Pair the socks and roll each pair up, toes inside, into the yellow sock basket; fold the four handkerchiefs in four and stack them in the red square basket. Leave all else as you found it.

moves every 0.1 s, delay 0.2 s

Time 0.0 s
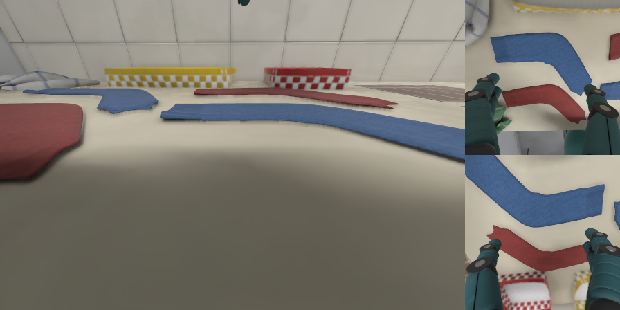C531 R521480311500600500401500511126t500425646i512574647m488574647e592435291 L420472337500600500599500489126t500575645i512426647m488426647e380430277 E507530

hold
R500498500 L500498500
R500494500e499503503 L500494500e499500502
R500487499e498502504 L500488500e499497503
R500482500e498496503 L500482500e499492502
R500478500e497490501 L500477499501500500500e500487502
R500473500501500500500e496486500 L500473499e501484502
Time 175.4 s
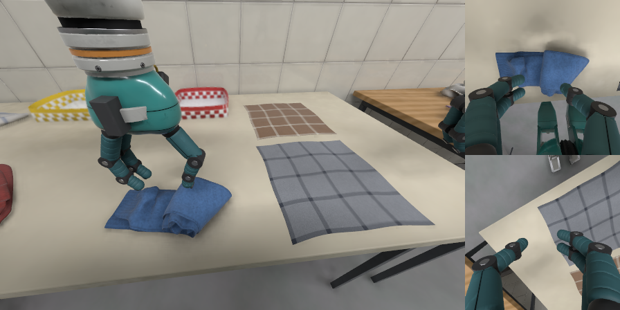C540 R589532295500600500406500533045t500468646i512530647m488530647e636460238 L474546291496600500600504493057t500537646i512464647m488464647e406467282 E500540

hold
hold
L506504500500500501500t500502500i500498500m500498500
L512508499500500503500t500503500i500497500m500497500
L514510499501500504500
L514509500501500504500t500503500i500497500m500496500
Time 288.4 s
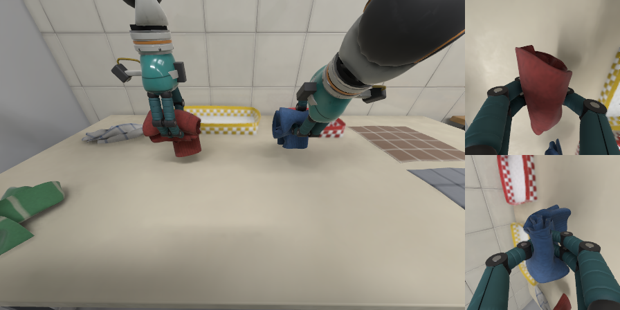C534 R540532338501567574499574433012t500486645i512516646m488515646e584437276 L468537332500600509501491600017t500522644i512488646m488488646e408462287 E506534

B507506502
B508506502
B508506502
B508506502
B508506503
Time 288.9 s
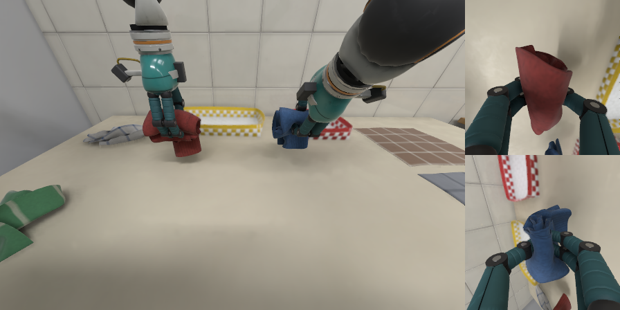C534 R540533335502567574498574433012t500486645i512516646m488515646e583438271 L468538330500600509503491600017t500522644i512488646m488488646e407463286 E506534

B508506503
L500500500 B508506502
B508506502
B507506502
R500500500 B506505502
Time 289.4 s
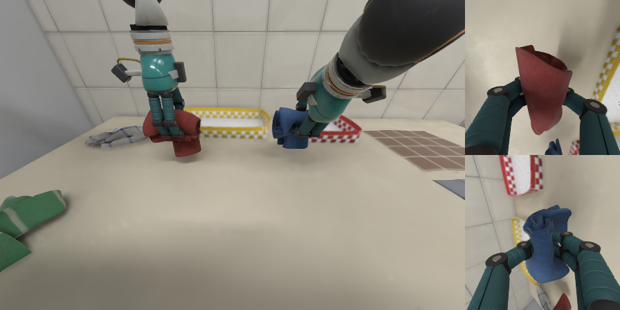C535 R539534336501567574499574433012t500486645i512516646m488515646e583440273 L467540330500600509502491600017t500522644i512488646m488488646e406464285 E506534

B505504502
B504503501
B503502501
B502502501
hold
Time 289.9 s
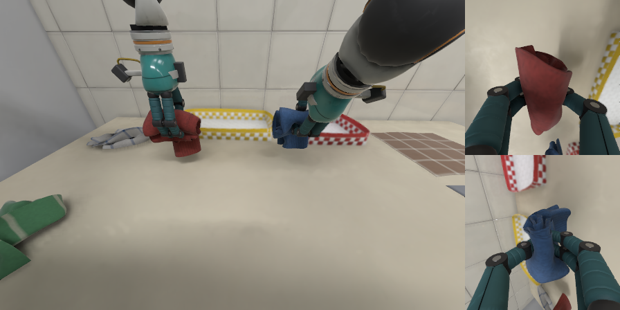C534 R538530340502567574498574433012t500486645i512516646m488515646e581435276 L466535334500600509503491600017t500522644i512488646m488488646e405459290 E506534

B501501500
B502501500
B503502501
B504502501
B505503501
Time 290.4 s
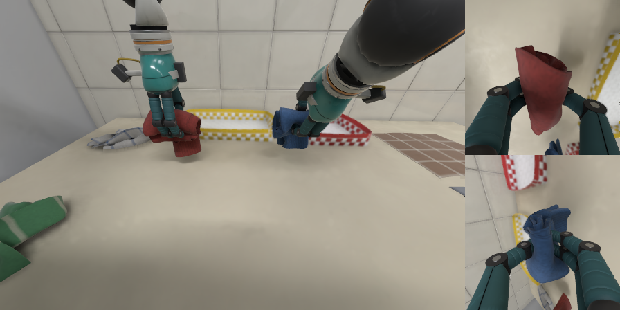C534 R538530339502567574498574433012t500486645i512516646m488515646e581435276 L466535334500600509503491600017t500522644i512488646m488488646e405459291 E506534

B506505502
B506506502
B507506502
B508506502
B508506503
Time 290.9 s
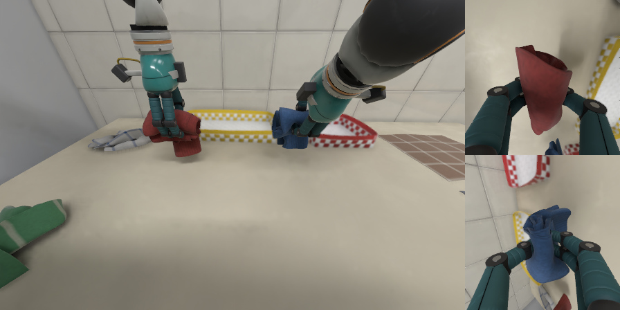C534 R537533337502567574498574433012t500486645i512516646m488515646e581438274 L465538332500600509503491600017t500522644i512488646m488488646e404462288 E506534

B508506503
B508506502
B508506502
B508506502
B507506502
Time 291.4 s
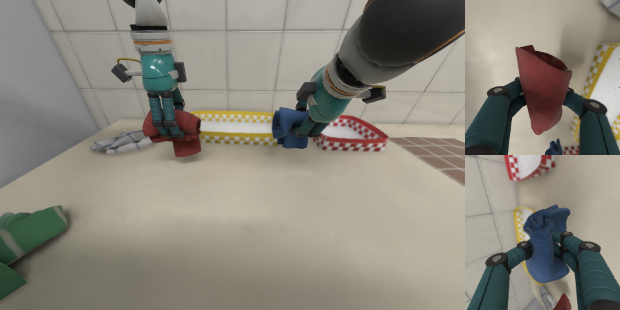C534 R539529341502567574498574433012t500486645i512516646m488515646e583434277 L467534335500600509503491600017t500522644i512488646m488488646e406459291 E506534

B506505502
B506504502
B505503502
B504503501
hold
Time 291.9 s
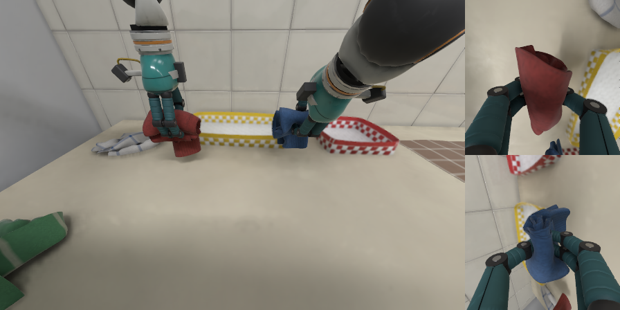C534 R539532336502567574498574433012t500486645i512516646m488515646e582437273 L467537331500600509503491600017t500522644i512488646m488488646e406462286 E506534

hold
B501501500
B502501501
B503502501
B505504502
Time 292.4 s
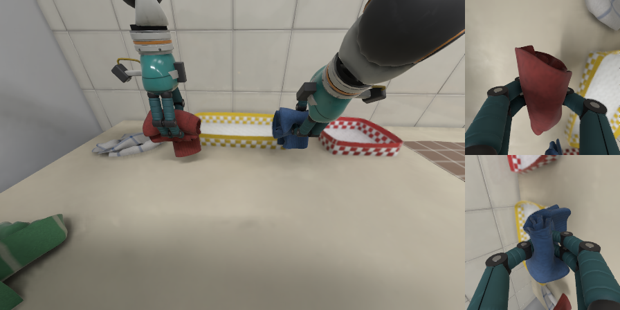C534 R539532336502567574498574433012t500486645i512516646m488515646e582437273 L467537330500600509503491600017t500522644i512488646m488488646e406462286 E506534

B506505502
B507505502
B507506502
B508506502
B508506502
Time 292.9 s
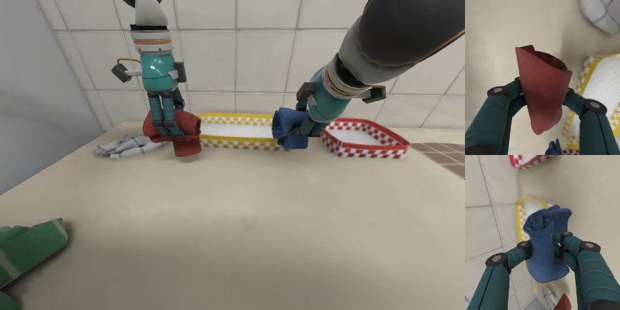C534 R541533338502567574498574433012t500486645i512516646m488515646e585438275 L469539333500600509503491600017t500522644i512488646m488488646e408463289 E506534

B508506502
B507506502
B506505502
B504503502
B503502501
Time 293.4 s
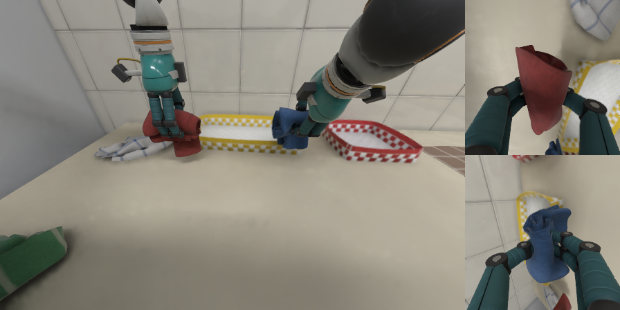C534 R543535338501567574498574433012t500486645i512516646m488515646e587440274 L472540332500600509502491600017t500522644i512488646m488488646e411464288 E506534

hold
hold
hold
R500499500 L500499500
R500498500 L500498500
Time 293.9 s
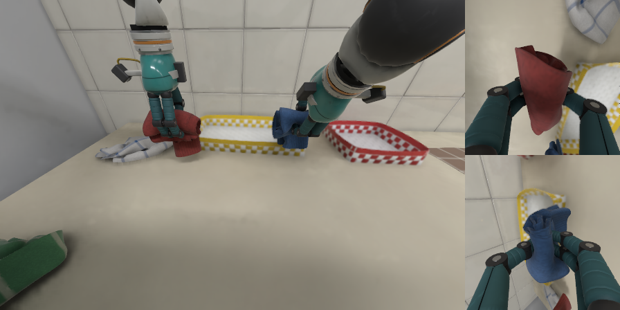C534 R540533336502567574498574433012t500486645i512516646m488515646e583438272 L468539330500600509503491600017t500522644i512488646m488488646e407463287 E506534

R500498500e503500502 L500498500e497501503
R500498500e505501505 L500498500e495504506
Re507503506 L500500500500500500500e493508508
R500495502e508502505 Le492507507
Re508504504 Le492509508
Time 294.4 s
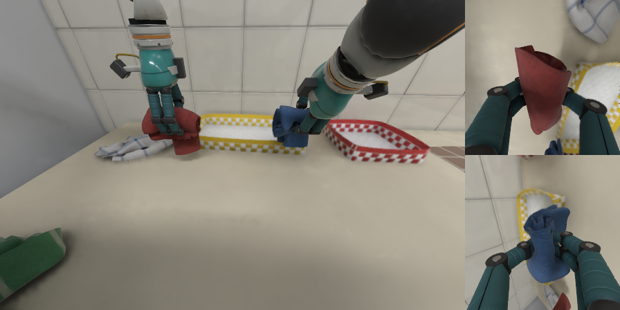C534 R540535336502568574498574432012t500486645i512516646m488515646e584441274 L468540331500600509503491600017t500522644i512488646m488488646e406466288 E506534

Re509506504 Le493513508
Re509506502 Le493514507
Re508506500 L500497500e494513506
Re508508499 Le495514506
Re508509498 L500499500e496515506
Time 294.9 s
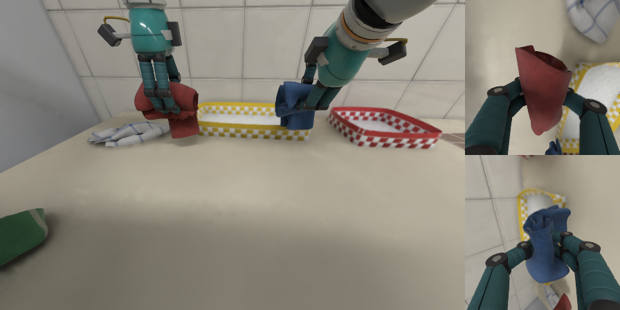C535 R539521341501567574498574433012t500486645i512516646m488515646e589429280 L467526336500600510503490600017t500522644i512488646m488488646e402458297 E506534

R500500500e507510497 Le497516505
Re506510496 Le498515504
Re506510495 L500500500e498515504
R500500501e506511494 Le499515504
Re506511494 L500500500e499514503
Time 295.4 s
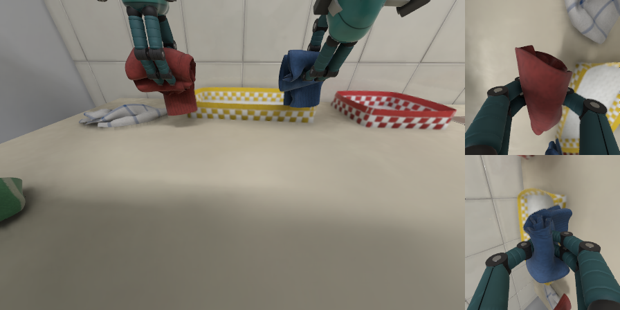C534 R536504340502567574497574433012t500486645i512516646m488515646e589418278 L464509335501600510504490599016t500522644i512488646m488488646e396450300 E506534

Re504509495 L500501500e500512503
Re503506497 Le500508502
R500501500e501505499 Le500505501
Re500503499
hold
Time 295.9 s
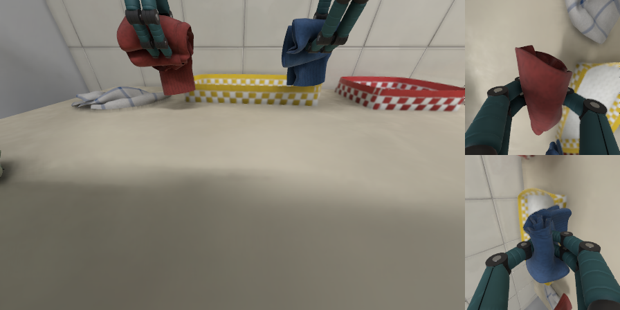C534 R539491340501567574498574433012t500486645i512516646m488515646e595410276 L467497335500600510503490600016t500522644i512488646m488488646e399444300 E506534

hold
hold
hold
hold
hold
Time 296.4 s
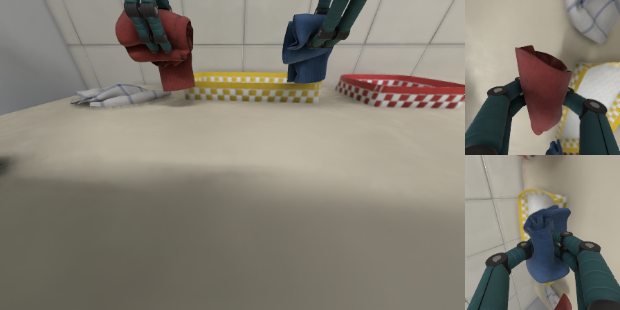C535 R541494343501567574499574433012t500486645i512516646m488515646e598413279 L469499337500600510502490600016t500522644i512488646m488488646e401447302 E506534

hold
hold
hold
R498498508500501500500e499505504 L507495512502501500500
R497495516500503500500e499510508 L515490524504502500500
R497494521500503499500e499512510 L519488529505503500500
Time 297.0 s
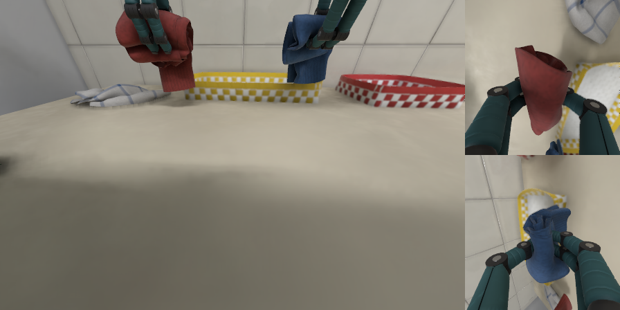C535 R541494343501567574499574433012t500486645i512516646m488515646e598413279 L469499337500600509502491600016t500522644i512488646m488488646e401447302 E506534

R497493521500503499500e498511510 L519489529505503500500
R496494520501503500500 L518490528505503499500
R496496519501502500500 L518491527506502499500m500504499
R496500520500501500500 L518495527506501499500
R497501521 L519498526507501500500
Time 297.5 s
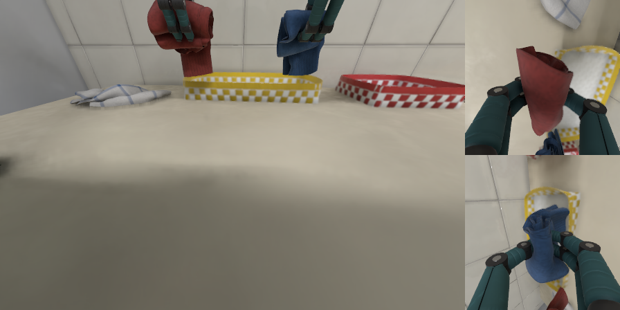C535 R539491353505567574495574433012t500486645i512516646m488515646e597418284 L478494352501599517507483598016t500522644i512488646m488488645e412446308 E506534

R498504521 L519501525507500500500
R498506520 L518503524507500499500i500504499
R498508519 L516506522507500499500
R498509517 L514508519506500499500
R499513513 L510513515504500499500
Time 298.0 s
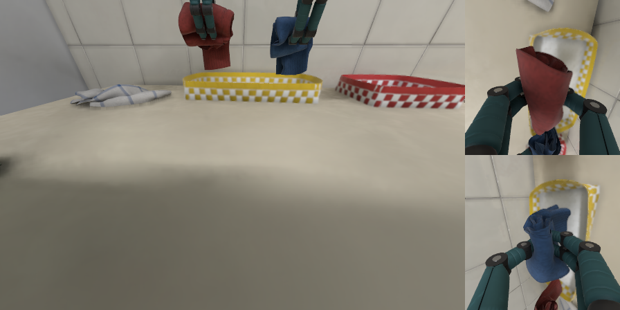C535 R537492364506567574494574433012t500486645i512516646m488515646e592421288 L487493366502596528508472596016t500522644i512488646m488489646e423447312 E506534

R500517509 L506517511
R500520506 L503521507
R500521504e494510507 L502522505
R500521505 L501523505
R500519506 L501522506
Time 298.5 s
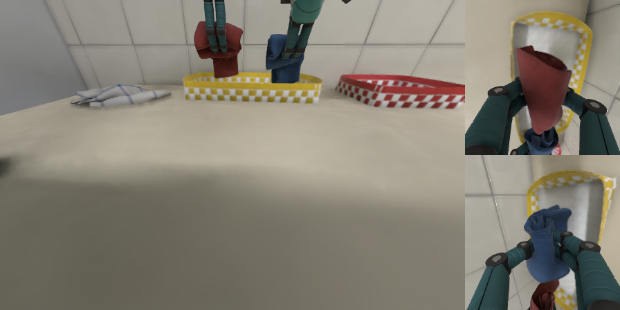C535 R537500371506567574494574433012t500486645i512516646m488515646e589427292 L492501374503594533508466594016t500522644i512489646m488489646e428451314 E506534

R501516508 L501519509
R502513511 L501517512
R502510513 L502515514
R501508515 L501514516
R502508515 L502513516
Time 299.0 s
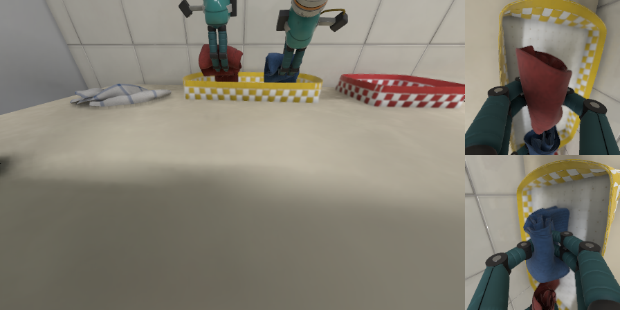C535 R537509375506567574494574433012t500486645i512516646m488515646e587432296 L493511378503594533508466594016t500522644i512489646m488489646e431457315 E506534

R502508514 L502512515
R501509512 L502510513
R501509511 L501509512
R501509510 L500508511
R501510509 L500508511
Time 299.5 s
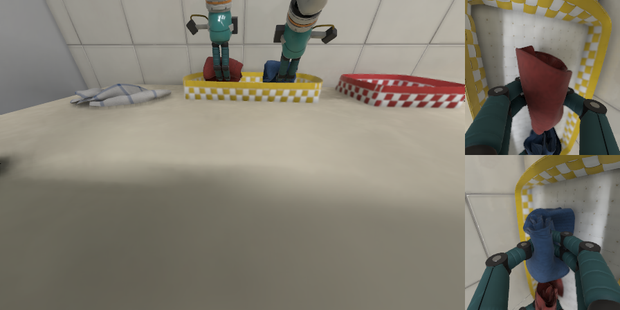C535 R538514383506567574494574433012t500486645i512516646m488515646e584437298 L493518386503594533508467594016t500522644i512489646m488489646e437461316 E506534

R501510510 L501507511
R500509510 L502507510501500500500
R500509509 L501507510
R500509509 L501507510
R501506506 L501504507
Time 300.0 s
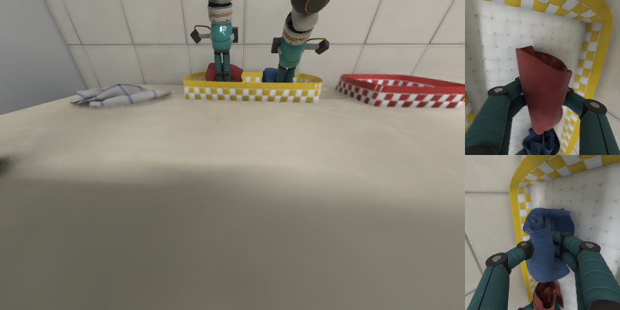C535 R538519388506567574494574433012t500486645i512516646m488515646e581442301 L494522392503594533508466594016t500522644i512489646m488489646e443464316 E506534

R500503502500500499500
L499500500
hold
R501500500
hold
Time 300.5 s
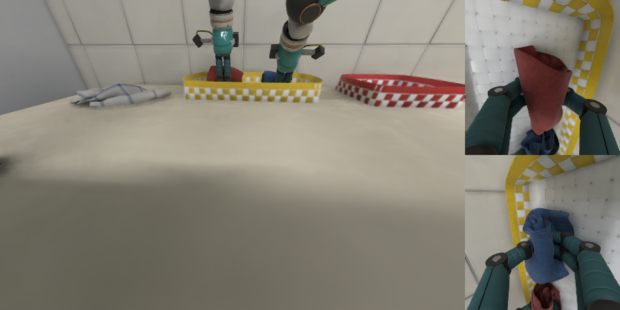C535 R538521391506567574495574433012t500486645i512516646m488515646e579445302 L494524394503594534508466594016t500522644i512489646m488489646e446465316 E506534

hold
hold
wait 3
R500501500497500500500
R500501499494500500500 L500499501
R500500499492500501500
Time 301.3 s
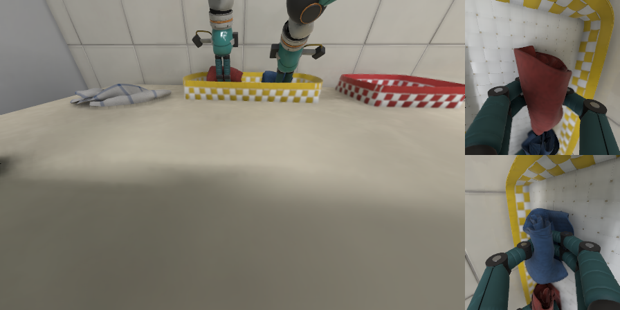C535 R538521390506567574495574433012t500486645i512516646m488515646e580445301 L494524394503594534508466594016t500522644i512489646m488489646e446465316 E506534

R500501498492500501500e495495500 L501498501499500500500t500495499i500503499
R500501498492500501500t500510496i500492497m500493497 Lt500496500i500500499m500500499
R500500498492500500500t500501499i500498499m500499499 Lt500499500i500494500m500494500
R500500499492500500500t500495500i500502500m500503500 L500499500t500505501i500486501m500486501
R499501499492500501500t500493501i500503501m500504501 Lt500502500i500491501m500490501
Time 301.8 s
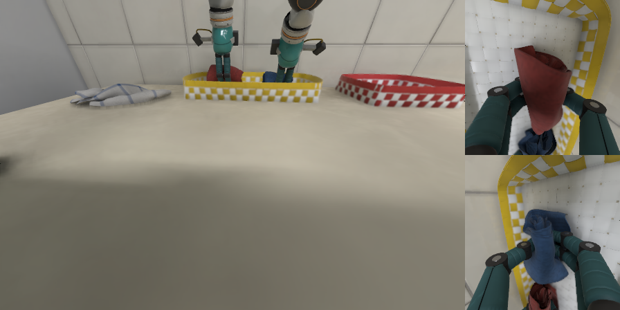C535 R538521389506577564493564424012t500486645i512516646m488515646e578443301 L494523395503594533508467594017t500522645i512487646m488488646e447464316 E506534

R499501498493500501500t500494501i500503500m500505501 L500498501t500510500i500484500m500484500
R500500498494500500500t500494501i500504500m500505501 Lt500504500i500495500m500495500
R500500498495500500500t500495500m500503500 L500498500t500510500i500489500m500490500
R500500498495500501500t500495500i500503500m500503500 L500499500t500504500i500497500m500497500
R500500499495500501500t500497499 L500499500t500509500i500491500m500491500
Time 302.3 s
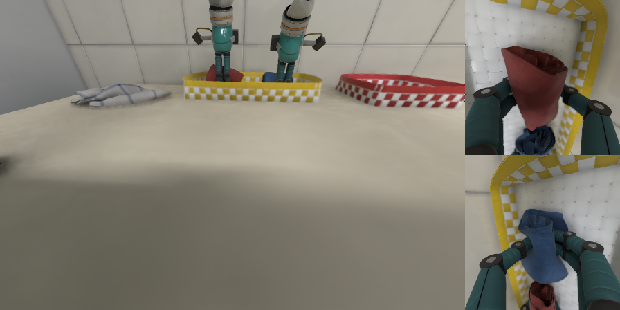C535 R538521388505584554493554416027t500477646i512521647m488520647e577444302 L494523395503594533508467594041t500530645i512471647m488471646e448464316 E506534

R500500498494500500500t500497499i500502500m500503500 L501499500t500503500i500497500m500496500
R500500498495500500500i500502500 L500499500t500508500i500492500m500492500
R500500498495500500500t500497500i500503500m500504500 L500499500t500503500i500496500m500496500
R500500499495500501500t500499500 L500499499t500507500i500492500m500493500
R499500499495500501500t500498500i500503500m500504500 L500498499t500503500i500496500m500496500
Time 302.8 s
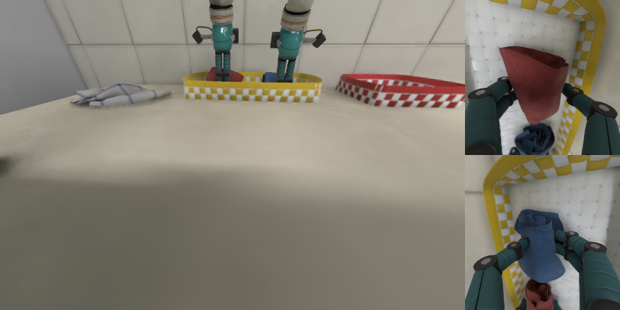C535 R538521387504589546493546411036t500471645i512524647m488524647e576446302 L494522395503594533508467594059t500539646i512463647m488463647e448464316 E506534

R500500498495500500500 Lt500507500i500493500m500493500
R500500498495500500500t500497500i500503500m500503500 L500499500t500504500i500497500m500496500
R500500498494500501500t500498500i500503500 L500499500t500507500i500494500m500494500
R500500498494500501500t500497500i500504500m500503500 L500499500t500504500i500496500
R500500499495500500500 L500499499t500506500i500494500m500494500
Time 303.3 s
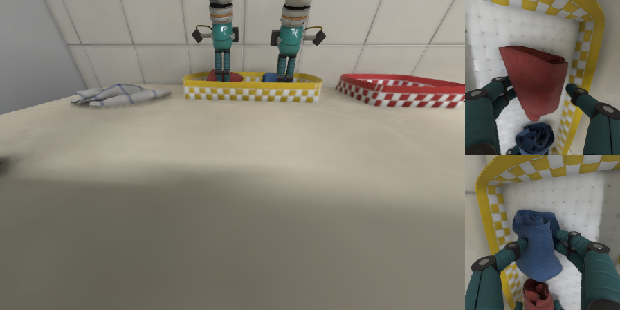C535 R538521386503593537493537407043t500468645i512528647m488528647e574448303 L494522395503594533508467594074t500546646i512455647m488455647e447463316 E506534

R500500498495500500500t500498500i500503500m500503500 L500499499t500503500m500496500
R500500498495500500500 L499499500t500505500i500494500m500494500
R500499498495501501500t500497500i500504500m500504500 L499497500t500504500m500496500
R499492499 L500491499
R499483499500500500500t500495500i500505500m500505500e499488499 L500484498499500500500t500502500m500498500
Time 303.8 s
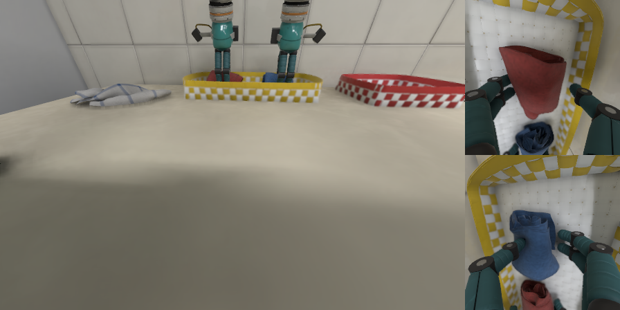C535 R538521385503596528492528404050t500464645i512532647m488532647e571450304 L494521394503594533508467594088t500553646i512448647m488448647e447463316 E506534

R500475500e501483497 L500477496
R501472499502500500500i500505500m500505500e504482497 L500474496
R500470499e504483497 L500473496
R500470499501500499500t500497500i500505500m500505500e502484495 L500473497499500500500
R500475500501500499500e500487496 L499477496
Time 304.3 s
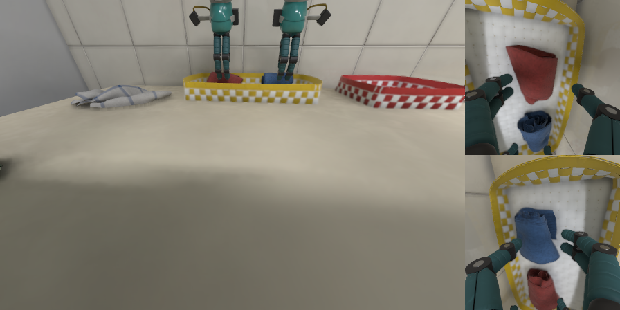C535 R537511384502596528492528404061t500459645i512538647m488537647e571446303 L494511393503595533508467594093t500555646i512446647m488446647e446459316 E506534

R500479500501500500500 L499480497
R500486500 L500487499
hold
hold
hold
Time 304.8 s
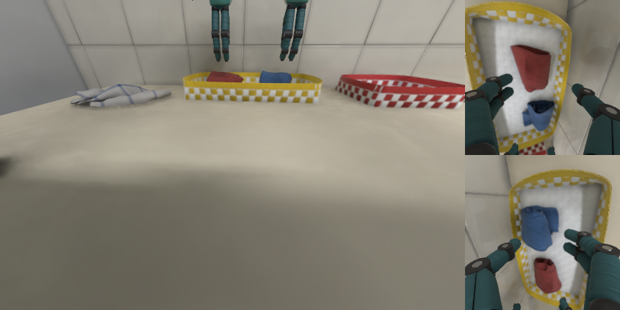C535 R537499384503595530492530405067t500457645i512542647m488541647e572439302 L494501392503595532508468595093t500555646i512446647m488445647e445453316 E506534

hold
hold
hold
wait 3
L489499497499499500500
L477497493
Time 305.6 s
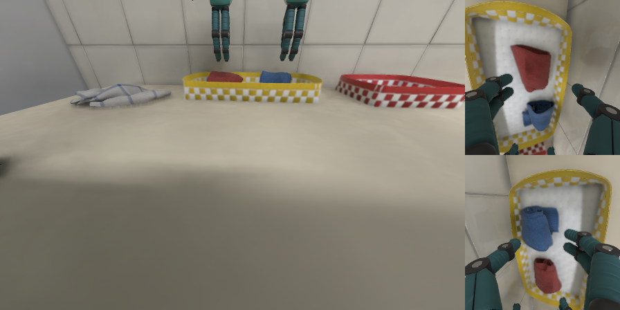C535 R537499384503595530492530405068t500457645i512542647m488541647e572439302 L494501392503595532508468595093t500555646i512446647m488445647e445453316 E506534

L468495491498499500500
L464495490498499500500
L460495489497498500500
L457494487497498500500
L454493486497498500500
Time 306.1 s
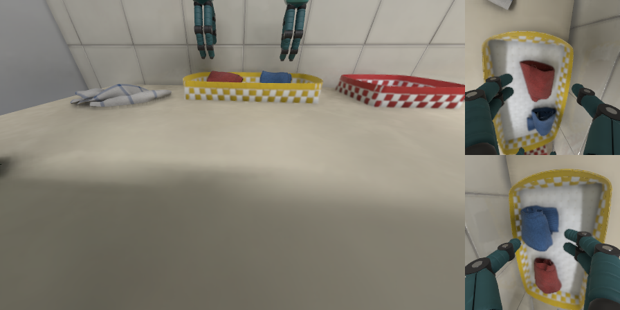C535 R537499384503595530492530405068t500457645i512542647m488541647e572439302 L482499388502595530506470595093t500555646i512446647m488445647e432452315 E506534

L452494486497499500500e461494487
L450494486497499501500e462492484
L450493486497498501500
L451493486496498500500
L451494486496498500500m500501500
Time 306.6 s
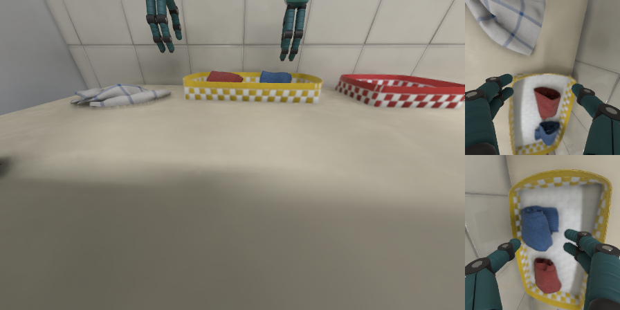C535 R537499384503595530492530405068t500457645i512542647m488541647e572439302 L457496380501597525503475597093t500555646i512446647m488445647e410449308 E506534

L453494487497498500500
L456494487497498500500
L459494488
L463495489498499500500
L468495491498498500500
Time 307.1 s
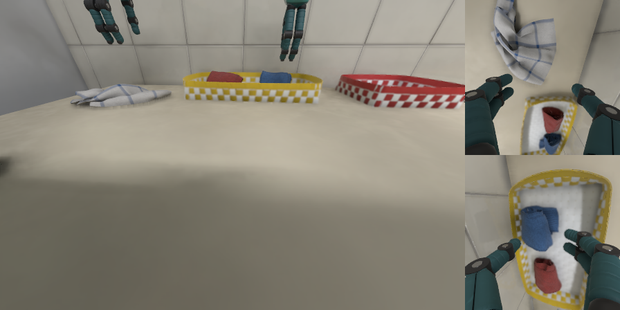C535 R537500384503595530492530405068t500457645i512542647m488541647e572439302 L431492372500598520499480598092t500555646i512446647m488446647e394447297 E506534

L473496493498498500500
L484498496
hold
hold
hold
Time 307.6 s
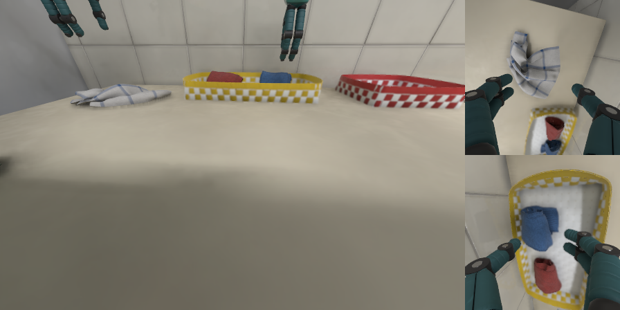C535 R537500384503595530492530405068t500457645i512542647m488541647e572439302 L416490367500598517497483598092t500555646i512446647m488446647e387446290 E506534

hold
L499504502499497500500t500497500i500502500m500502500
L499507504499493500500t500496500
L498510505498490500500t500497500i500503500m500503500
L498511506498489499500t500497500i500505500m500505500
